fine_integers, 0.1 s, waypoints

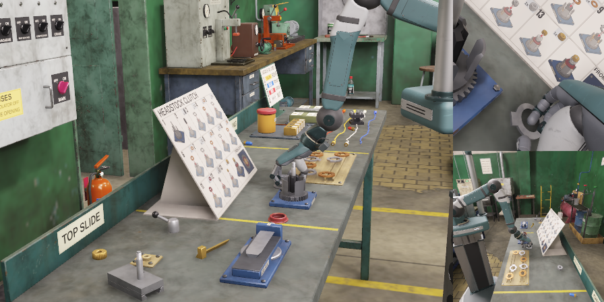R 232 483 -8, 0 0 -100, 37 93 0, 9, tips 17 30 107, 18 64 108, 6 44 75. Base. Camera -1414 890 543, 96 -13 -25, -14 -99 -2
23184,48253,-804,-5853,-30833,69,931,1737,2967,10674,1785,6413,10776,601,4383,7464,0,0,0

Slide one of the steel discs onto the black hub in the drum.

23167,48194,-702,-5805,-30783,10,193,1737,3460,10672,1785,5922,10776,594,4385,7477,-5,0,-4
